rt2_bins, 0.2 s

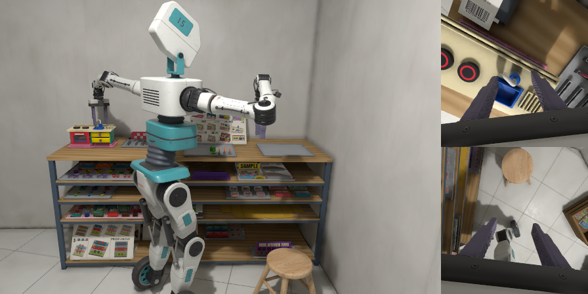R 352 -328 240, 0 0 -100, -48 -88 0, 70. L -57 812 156, 0 0 -100, 100 6 0, 66. Base. Camera -737 -1365 565, 61 75 -26, 78 -62 2

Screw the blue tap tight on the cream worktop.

0 128 128 128 128 128 128 115 128 128 128 128 128 152 203 128 128 128
